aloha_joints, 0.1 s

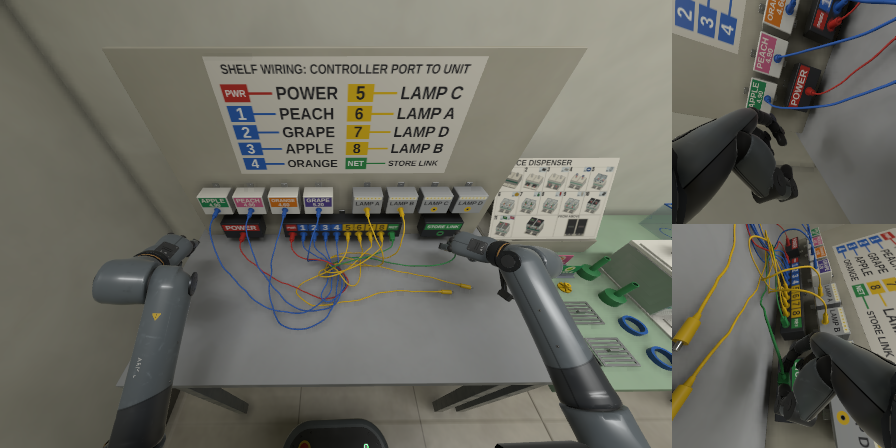R joints -7 34 9 114 59 -52 -73, 564 -379 82, 62 -21 -76, 47 87 14, 3, tips 16 32 107, 25 58 110, 6 45 63, -14 42 56. L joints -11 14 4 131 -3 -65 -21, 496 402 141, 29 52 -81, -95 25 -18, 16, tips 17 -24 108, 26 -68 109, 6 -44 75, -13 -40 66. Torso joints 704. Base. Camera 132 -2 622, 71 -2 -70, -3 -100 0
[-0.194, 0.249, 0.073, 2.278, -0.049, -1.142, -0.370, 0.16, 0.017, -0.024, 0.108, 0.026, -0.068, 0.109, 0.006, -0.044, 0.075, -0.013, -0.040, 0.066, -0.128, 0.600, 0.152, 1.982, 1.032, -0.911, -1.276, 0.03, 0.016, 0.032, 0.107, 0.025, 0.058, 0.110, 0.006, 0.045, 0.063, -0.014, 0.042, 0.056, 0.704, 0.000, 0.000, 0.000]

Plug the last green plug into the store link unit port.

[-0.194, 0.248, 0.072, 2.277, -0.050, -1.141, -0.370, 0.16, 0.017, -0.023, 0.108, 0.026, -0.068, 0.109, 0.006, -0.044, 0.074, -0.013, -0.041, 0.066, -0.114, 0.630, 0.194, 1.886, 1.346, -0.908, -1.633, 0.00, 0.020, 0.052, 0.097, 0.023, 0.038, 0.095, 0.006, 0.045, 0.063, -0.013, 0.042, 0.057, 0.704, 0.000, 0.000, 0.000]
